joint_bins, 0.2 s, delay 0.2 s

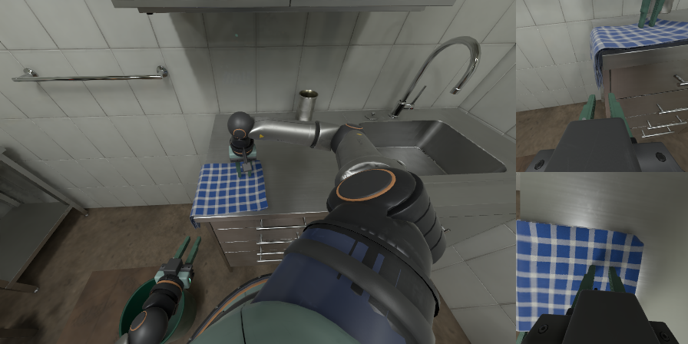R joints 45 64 -47 114 -115 97 -98, 409 -337 926, 11 -9 -99, -66 -75 0, 25. L joints 33 30 -86 110 -20 -35 65, 383 -71 846, 58 -70 -42, -77 -64 1, 24. Torso joints 383. Head -48 48. Camera 92 -58 1402, 45 -50 -74, -74 -67 0

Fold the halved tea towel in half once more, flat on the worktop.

127 130 129 128 129 127 127 78 128 128 128 128 128 128 128 76 128 128 128
